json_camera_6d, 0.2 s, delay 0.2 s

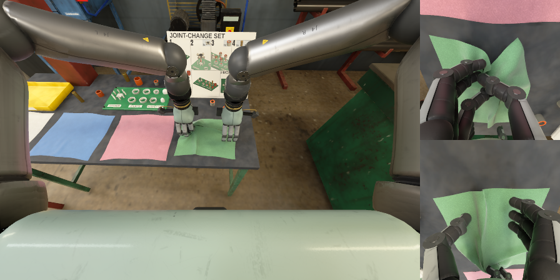R 82 -39 616, 0 55 84, -4 84 -55, 62, tips 0 -41 145, 23 39 147, 0 39 146, -23 39 147. L -97 -48 619, 0 53 85, 6 -84 53, 0, tips 0 -11 138, 23 -15 143, 0 -20 146, -23 13 140. Base. Head 0 57. Camera 533, 0 -54 -84
{"right": {"position": [0.082, -0.039, 0.616], "rotation": [0.999, 0.035, -0.019, -0.040, 0.837, -0.545], "gripper": 0.062, "thumb": [0.000, -0.041, 0.145], "index": [0.023, 0.039, 0.147], "middle": [0.000, 0.039, 0.146], "ring": [-0.023, 0.039, 0.147]}, "left": {"position": [-0.097, -0.048, 0.619], "rotation": [-0.998, -0.050, 0.034, 0.060, -0.844, 0.533], "gripper": 0.000, "thumb": [0.000, -0.011, 0.138], "index": [0.023, -0.015, 0.143], "middle": [0.000, -0.020, 0.146], "ring": [-0.023, 0.013, 0.140]}, "base": [0.000, 0.000, 0.000], "head": [0.000, 1.000]}

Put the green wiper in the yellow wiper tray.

{"right": {"position": [0.075, -0.041, 0.618], "rotation": [1.000, 0.028, -0.014, -0.031, 0.837, -0.546], "gripper": 0.062, "thumb": [0.000, -0.041, 0.145], "index": [0.023, 0.039, 0.147], "middle": [0.000, 0.040, 0.147], "ring": [-0.023, 0.039, 0.147]}, "left": {"position": [-0.097, -0.048, 0.619], "rotation": [-0.998, -0.050, 0.034, 0.060, -0.844, 0.532], "gripper": 0.000, "thumb": [0.000, -0.022, 0.129], "index": [0.023, -0.015, 0.143], "middle": [0.000, -0.004, 0.141], "ring": [-0.023, 0.014, 0.139]}, "base": [0.000, 0.000, 0.000], "head": [0.001, 1.000]}
